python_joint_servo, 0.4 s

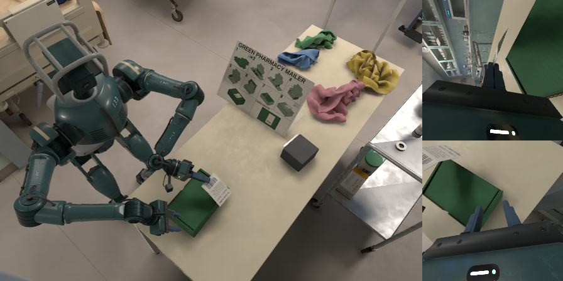R joints 117 37 -120 89 -66 44 -2, 595 -123 129, 40 42 -81, 71 -70 -1, 44. L joints 105 10 -110 98 38 -100 14, 581 69 151, 85 41 -34, -38 0 -93, 0. Torso joints 315. Base. Camera 903 -315 1248, -33 42 -85, 79 62 0
right.servo_j([2.043, 0.645, -2.086, 1.545, -1.155, 0.759, -0.042])
right.gripper.move(0.044)
left.servo_j([1.830, 0.179, -1.914, 1.705, 0.666, -1.747, 0.252])
left.gripper.move(0.000)
torso.move(0.315)
base.move(0.000, 0.000, 0.000)

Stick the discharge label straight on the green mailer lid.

right.servo_j([2.043, 0.644, -2.086, 1.545, -1.155, 0.760, -0.042])
left.servo_j([1.780, -0.059, -1.848, 1.553, 0.711, -1.877, 0.276])
